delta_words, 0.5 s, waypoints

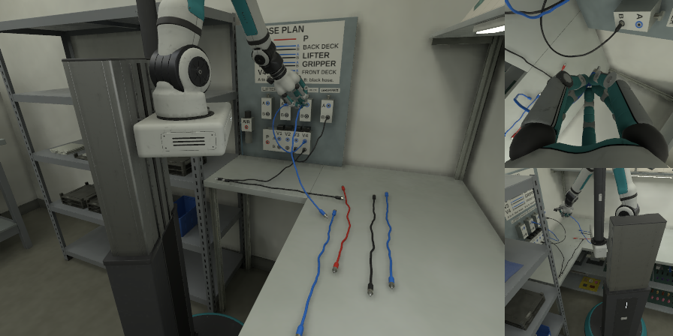R 190 170 1110, 60 74 31, 78 -43 -46, 10, tips 0 -13 146, 12 -4 147, 8 10 146, -8 11 147, -12 -4 147. Base. Camera 530, -1 37 93, 100 2 0

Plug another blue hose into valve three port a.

R left 114 down 56 away 15 tipnear 9 ccw 10 tipright 3 close 10t500500501i500500500m500499500r500487494l506512494 B500500500
